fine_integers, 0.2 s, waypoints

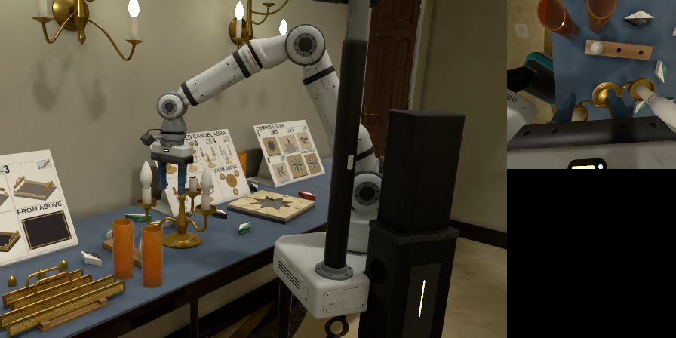R 260 475 988, 1 0 -100, 77 63 1, 56. Base. Camera -933 681 1333, 91 -34 -23, -34 -94 4
26030,47482,98842,13434,28359,85,5587,0,0,0

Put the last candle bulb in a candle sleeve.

24821,50507,95097,11806,29078,86,5587,30,1,1
